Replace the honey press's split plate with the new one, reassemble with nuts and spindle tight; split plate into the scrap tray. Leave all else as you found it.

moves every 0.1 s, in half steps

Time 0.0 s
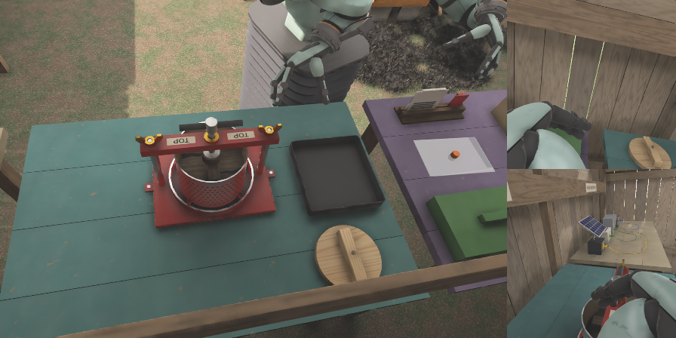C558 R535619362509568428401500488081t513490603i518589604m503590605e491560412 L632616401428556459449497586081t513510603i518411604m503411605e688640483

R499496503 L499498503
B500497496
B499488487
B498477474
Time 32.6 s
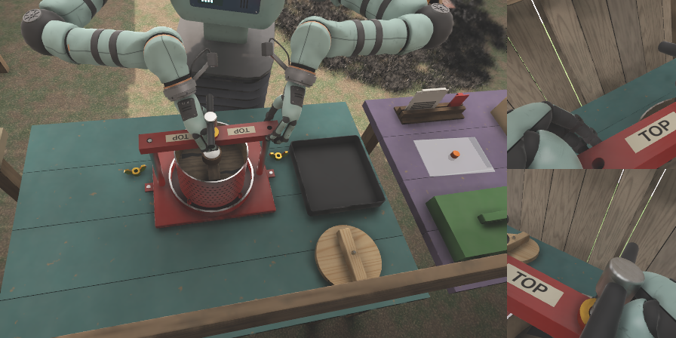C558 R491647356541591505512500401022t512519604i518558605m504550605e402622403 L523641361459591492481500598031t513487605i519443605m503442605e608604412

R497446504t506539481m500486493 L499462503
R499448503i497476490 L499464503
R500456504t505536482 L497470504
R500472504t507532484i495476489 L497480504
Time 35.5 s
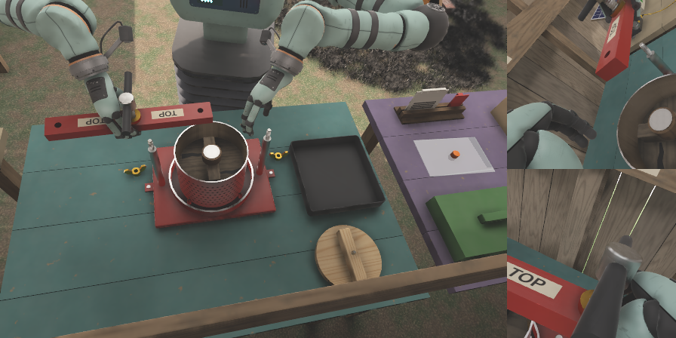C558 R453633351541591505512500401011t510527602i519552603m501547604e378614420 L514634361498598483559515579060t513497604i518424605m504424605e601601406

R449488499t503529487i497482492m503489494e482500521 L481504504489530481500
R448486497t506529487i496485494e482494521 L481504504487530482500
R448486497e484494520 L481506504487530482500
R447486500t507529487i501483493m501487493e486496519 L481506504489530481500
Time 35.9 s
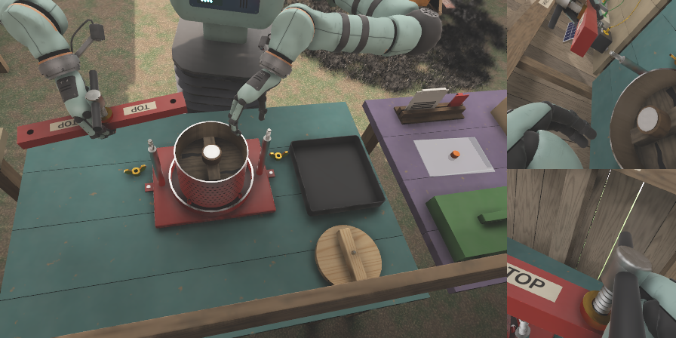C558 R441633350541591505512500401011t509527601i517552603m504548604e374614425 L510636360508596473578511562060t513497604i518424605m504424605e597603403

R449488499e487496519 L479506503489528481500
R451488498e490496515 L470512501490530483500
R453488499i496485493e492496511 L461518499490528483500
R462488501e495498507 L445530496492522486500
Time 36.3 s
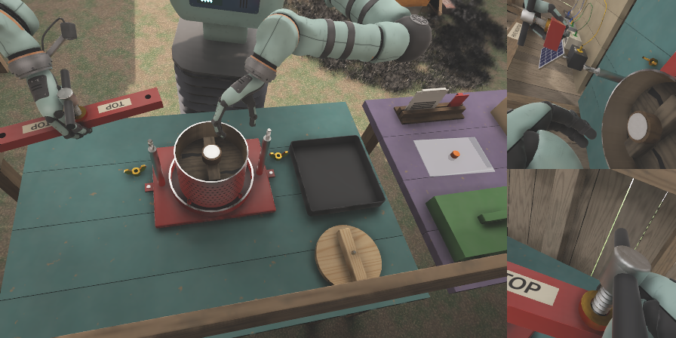C558 R430633349541591505512500401010t508527601i521551602m505548604e371613430 L503639359514592464590503543060t513497604i518424605m504424605e591604398

R469486501t508529487e495496507 L433538492493516492500
R478488501e497498504 L443534493495508496500
R485486502t508528487i499483493e500498500 L464522497
R493486504e503498496 L485508502
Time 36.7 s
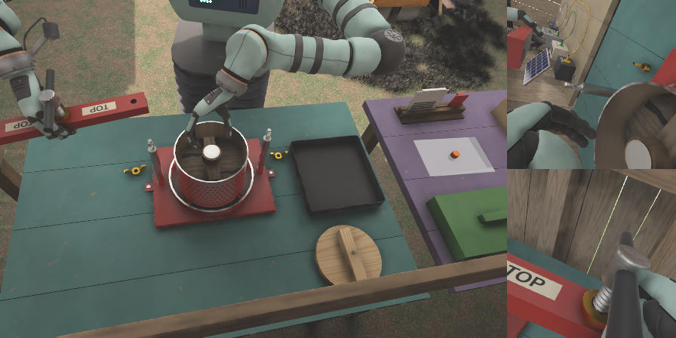C558 R424632348541591505512500401010t510527601i518552602m504548604e369613432 L491647357516590460593499536060t513497604i518424605m504424605e579610393

Re503500496
hold
hold
hold
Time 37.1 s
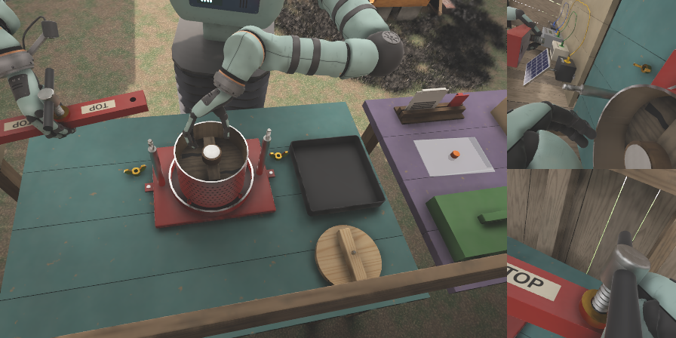C558 R424632348541591505512500401010t510527601i520551602m504548604e369613432 L491647357516590460593500536060t513497604i518424605m504424605e579610392

hold
R502488503t508528487
hold
hold
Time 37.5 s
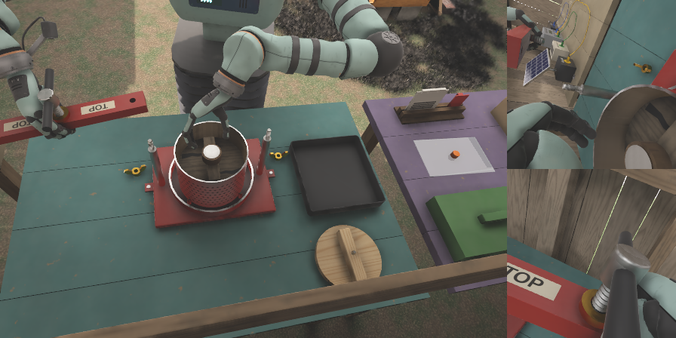C558 R424632348541591505512500401010t511527601i520552602m504548604e369613432 L490647357516590460593500536060t513497604i518424605m504424605e579610392

R503488505 L504516507t500495500i500505500m500505500
R503488505t508529486m500486492 L505538509
L505546509501502502500t500495500i500505500m500505500
L505544509t500495500i500503500m500502500
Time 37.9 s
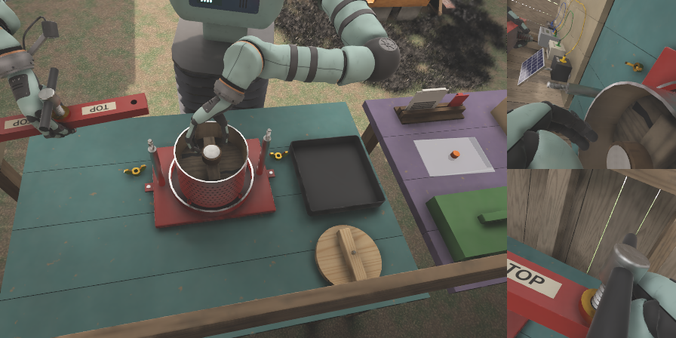C558 R424632348541591505512500401009t513527602i520552602m502545603e369613432 L491655357515591461593500536051t513493604i518429605m504429605e579615393

Ri497482492m502492496 L506536506500500500500t500485499i500509500m500505500
Rm502495498 L505526504t500497500i500502500m500501500
L503512505t500503500i500499500
Li500497500
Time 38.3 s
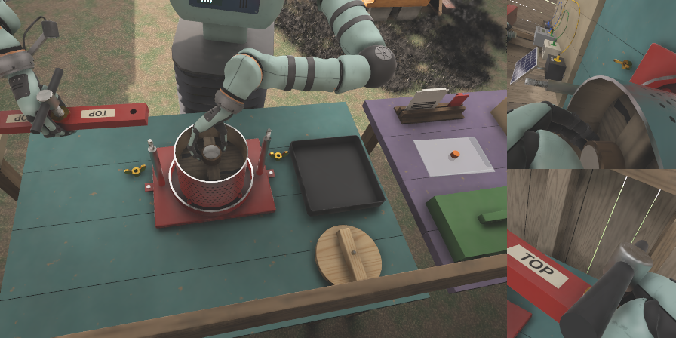C558 R424632348541591505512500401008t518528602i514553602m502544602e369613432 L491661358515591461593500536044t513488604i518432605m504431605e579619394

R502488503t500527487i503480492 Lt500504500
Lt500501500
Rt498527487
hold
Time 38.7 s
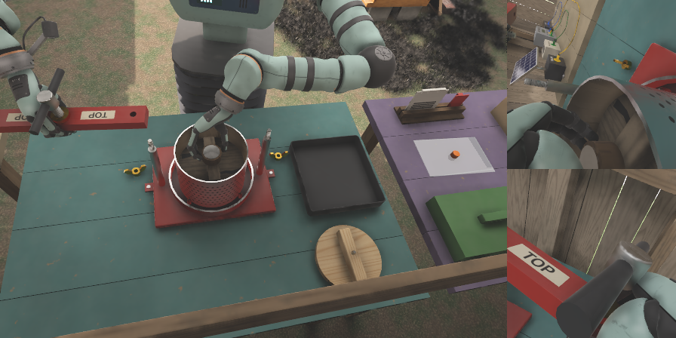C558 R424632348541591505512500401008t518528602i514553602m503544602e369613432 L491661358515591461593500536048t513491604i518430605m504430605e579619394

hold
Rt498527487i503479491 L505496504
hold
Rt497527487
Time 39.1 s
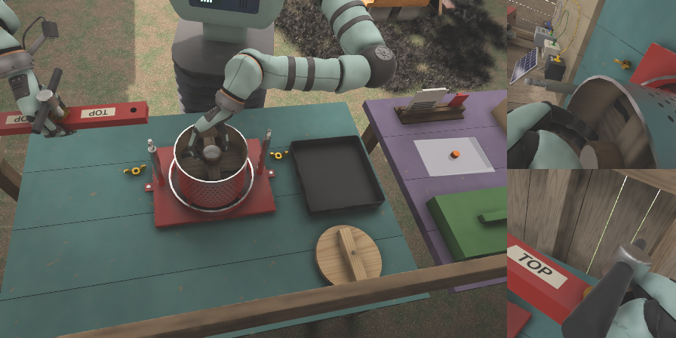C558 R424632348541591505512500401008t516528602i517553602m503545602e369613432 L491661358515591461593500536048t513491604i518430605m504430605e580619394

hold
hold
hold
Lt500495500i500505500m500505500
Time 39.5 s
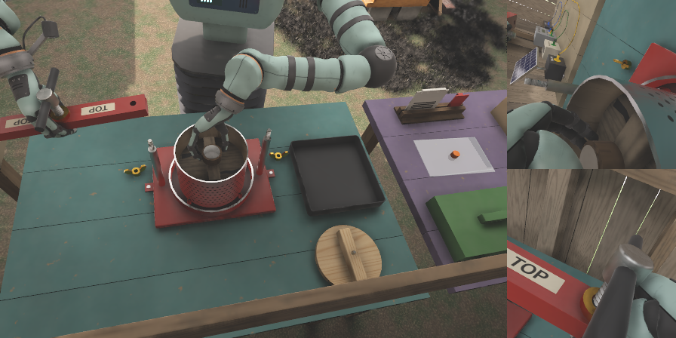C558 R424632348541591505512500401009t513528601i518553602m503545602e369613432 L491661358515591461593500536048t513491604i518430605m504430605e580619394

hold
Lt500495500i500505500m500505500
Lt499500500i500501500m500501500
Lt500492499i500504499m500502499
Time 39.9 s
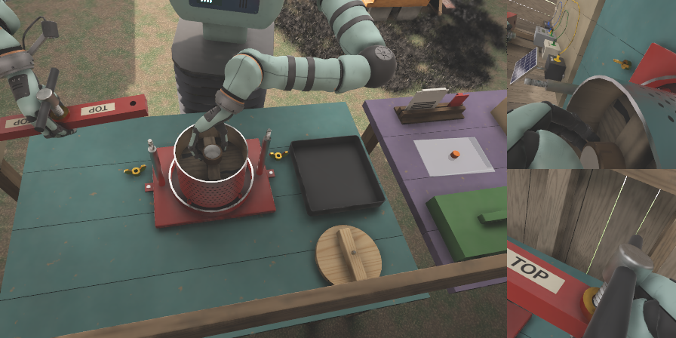C558 R424632348541591505512500401009t513528601i518553602m503545602e369613432 L491661358515591461593500536042t513489605i518434606m504433605e580619394

Lt501484498i500509499m500505499
Lt502478496i500513498m500507499
Rt500527487i499480491m501493498 Lm500507499
L502488503t501482496i499511498m500509498
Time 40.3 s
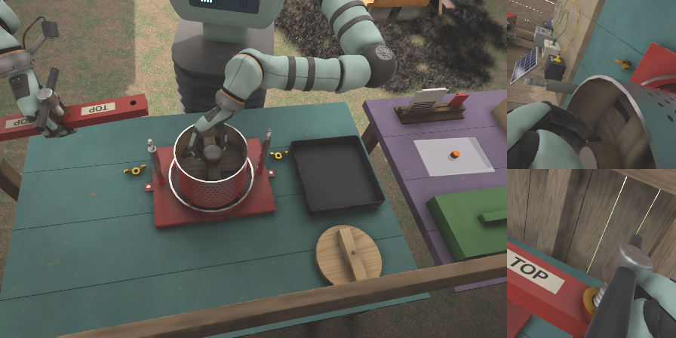C558 R424632348541591505512500401009t513528601i519552602m503546602e369613432 L491661358515591461593500536038t513485605i519436605m503433605e580619394

L502478503t501486497i499509498m500508498
Ri497482492m501492497 L503464505
L503448505m501507499
L505430502i499507499
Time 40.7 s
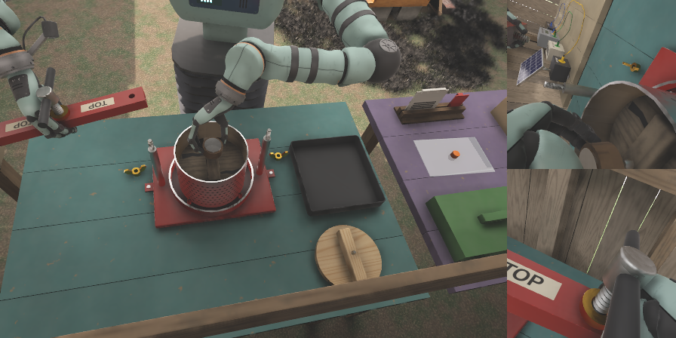C558 R424632348541591505512500401009t510528601i520551602m503546603e369613432 L491653358515591461593500536038t513486604i518437605m503434605e580615393

L510410497
L531414482
L556440461
Rt504528487 L577466445
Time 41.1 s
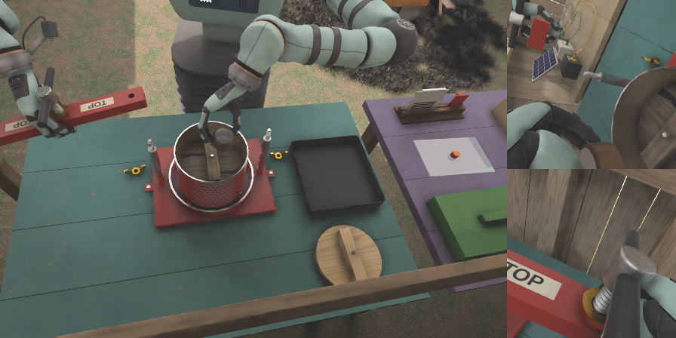C558 R424632348541591505512500401009t510528601i520551602m503546603e369613432 L499638351515591461594500535038t513486604i518437605m503434605e584605395

L585486439t500483497i500509498m500508498
L587494435t500481496i499511498
L586496436t501479496i499512498m501509498
Rt505528487 L585498439t501479495m501509498
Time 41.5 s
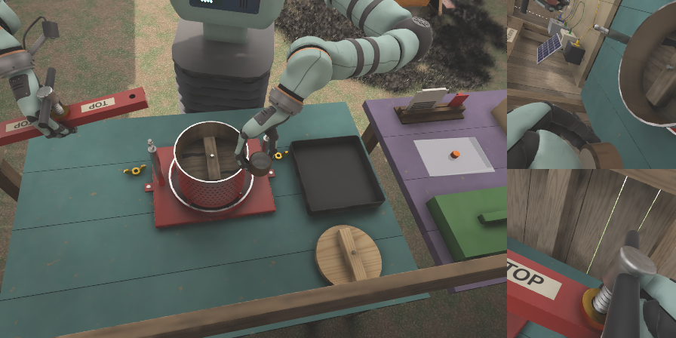C558 R424632348541591505512500401009t511528601i520551602m503546603e369613432 L518637336515591461594500535038t513486604i518437605m503434605e594606400

L585506439
L578522443
L568548453
L550572467
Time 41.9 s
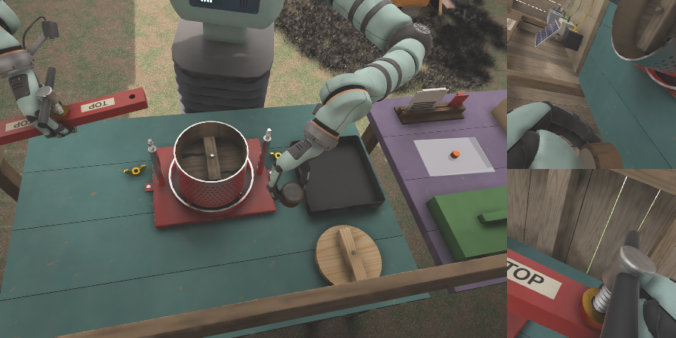C558 R424632348541591505512500401009t511528601i520551602m503546603e369613432 L534645324515591461593500536037t513485604i518437605m503434605e597611403

L528592484
L511600496
Rt506528487i496482492 L504602503
L500602504
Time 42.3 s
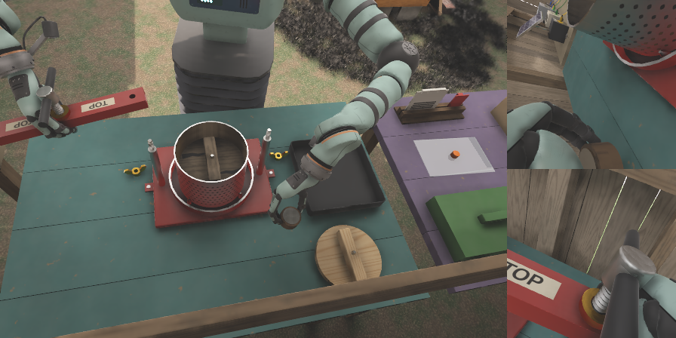C558 R424632348541591505512500401008t511527601i524550602m504546603e369613432 L536668322515591461593500536037t513485604i518437605m503434605e597623404

L501598506e483550503
L503586505e483542503
Rt508529486 L502564503
L500544504
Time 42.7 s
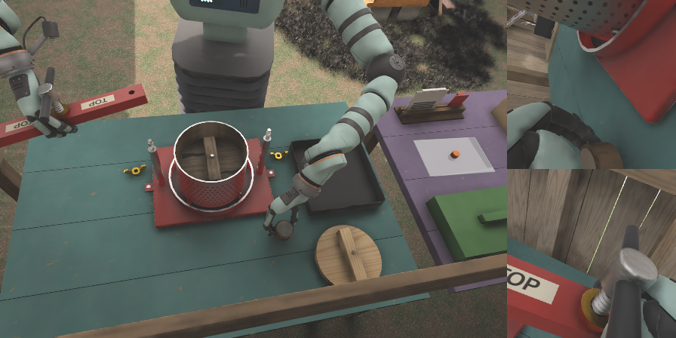C558 R424632348541591505512500401008t511527601i525549601m504546603e369613432 L536686322515591461593500536037t513485604i518437605m503434605e594632405

Rt508529486i491482492 L501530506t500483496i500510498m500508498
L503518505t500486498i500508499m500507499
L502504503
Rt508529486i494480490m501493497
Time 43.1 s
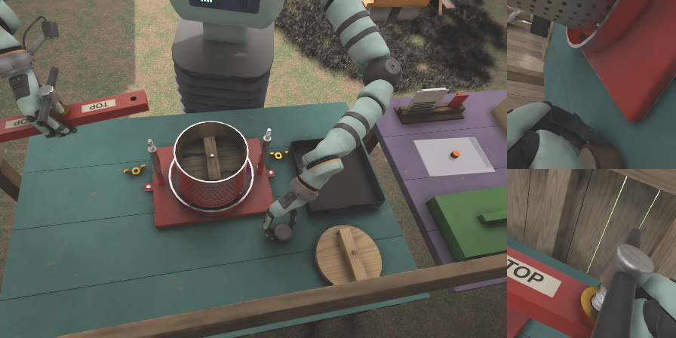C558 R424632348541591505512500401008t513528602i522551603m503545603e369613432 L536690322515591461593500536038t513486605i518438605m503434605e593635405

L502496503
hold
Lt500492499i500503499m500504499
Rt502528486m500495498 L502494503t501500500i499500500m500501500
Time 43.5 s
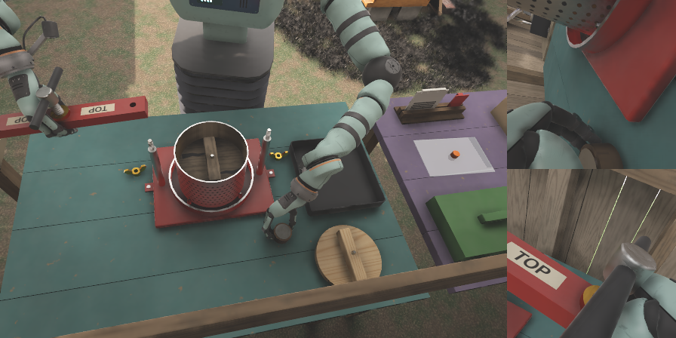C558 R424632348541591505512500401008t517528602i519552603m504544603e369613432 L536690322515591461593500536038t512486605i518437605m503433605e593635405

L502492503t500501500i500499500m500499500
L502490503t500501500i500498500m500498500
L502480503t500502500i500498500m500497500
L503464505t500503500i500497500m500497500
